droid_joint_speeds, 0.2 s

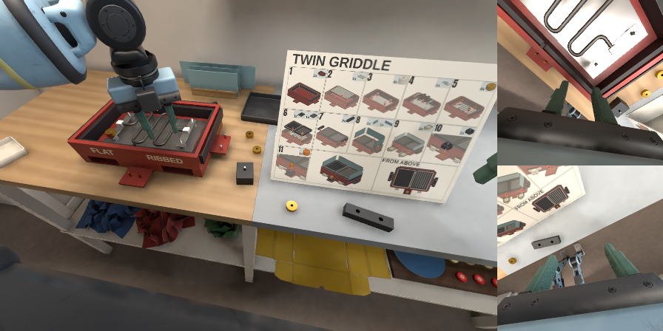R joints 140 68 -90 115 106 -104 -117, 426 -345 195, 1 0 -100, -25 -97 0, 80. L joints 131 50 -92 103 99 -96 -92, 507 263 140, 0 1 -100, 57 -82 -1, 40. Torso joints 385. Base. Head 10 50. Camera 198 14 433, 63 11 -77, 17 -98 0

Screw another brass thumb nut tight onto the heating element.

[0.00, 0.00, 0.00, 0.00, 0.00, 0.00, 0.00, 0.27, 0.04, -0.43, -0.09, 0.19, 0.08, 0.20, 0.96, 0.64, 0.000, 0.000, 0.000, 0.00, 0.00, 0.00]
